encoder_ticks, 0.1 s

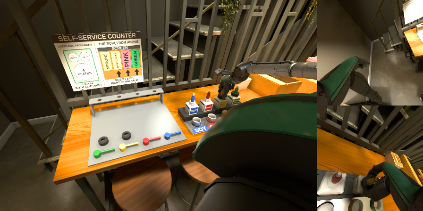R joints 52 107 -79 73 92 -34 26, 277 -792 112, -1 -1 -100, 62 -79 0, 35, tips 15 21 124, 24 71 126, 6 70 126, -10 41 58, -21 40 53. L joints 23 118 24 99 117 -92 19, 326 375 537, 0 0 -100, -100 0 0, 96, tips 15 12 123, 21 -106 124, 4 -106 125, -13 -107 122, -28 -104 102. Torso joints 400. Base. Head -45 36. Camera 67 -62 524, 57 -57 -59, -71 -71 1
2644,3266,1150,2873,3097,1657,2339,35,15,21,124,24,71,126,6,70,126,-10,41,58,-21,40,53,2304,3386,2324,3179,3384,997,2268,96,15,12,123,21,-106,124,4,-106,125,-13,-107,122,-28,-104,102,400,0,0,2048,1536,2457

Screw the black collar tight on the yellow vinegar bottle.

2580,3252,1219,2908,2891,1557,2712,20,17,36,121,23,64,124,6,63,123,-10,41,58,-21,40,52,2304,3387,2324,3179,3385,998,2268,96,15,12,123,21,-106,124,4,-106,125,-13,-107,122,-28,-104,102,400,0,0,2048,1537,2457
